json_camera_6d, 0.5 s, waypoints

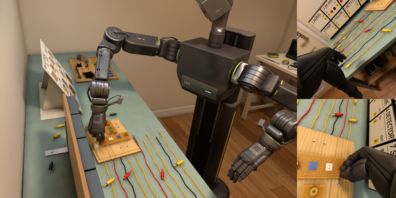R -190 151 1009, -5 64 76, -9 76 -64, 1, tips 13 31 105, 19 43 104, 5 46 104, -8 34 55, -18 33 50. L 305 234 791, -8 87 48, 93 -11 35, 81, tips 13 10 103, 18 -89 104, 3 -90 105, -11 -90 102, -24 -88 86. Base. Camera 679, 8 -87 -48
{"right": {"position": [-0.190, 0.151, 1.009], "rotation": [0.995, 0.103, -0.018, -0.091, 0.760, -0.644], "gripper": 0.001, "thumb": [0.013, 0.031, 0.105], "index": [0.019, 0.043, 0.104], "middle": [0.005, 0.046, 0.104], "ring": [-0.008, 0.034, 0.055], "little": [-0.018, 0.033, 0.050]}, "left": {"position": [0.305, 0.234, 0.791], "rotation": [-0.360, -0.475, 0.803, 0.930, -0.113, 0.350], "gripper": 0.081, "thumb": [0.013, 0.010, 0.103], "index": [0.018, -0.089, 0.104], "middle": [0.003, -0.090, 0.105], "ring": [-0.011, -0.090, 0.102], "little": [-0.024, -0.088, 0.086]}, "base": [0.000, 0.000, 0.000]}

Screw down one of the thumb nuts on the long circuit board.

{"right": {"position": [-0.183, 0.157, 1.006], "rotation": [0.129, 0.497, -0.858, -0.955, 0.294, 0.027], "gripper": 0.009, "thumb": [0.013, 0.031, 0.105], "index": [0.022, 0.056, 0.107], "middle": [0.005, 0.050, 0.106], "ring": [-0.009, 0.034, 0.056], "little": [-0.018, 0.033, 0.051]}, "left": {"position": [0.304, 0.235, 0.791], "rotation": [-0.360, -0.475, 0.803, 0.930, -0.114, 0.349], "gripper": 0.081, "thumb": [0.013, 0.010, 0.103], "index": [0.018, -0.089, 0.104], "middle": [0.003, -0.090, 0.105], "ring": [-0.011, -0.090, 0.102], "little": [-0.024, -0.088, 0.086]}, "base": [0.000, 0.000, 0.000]}
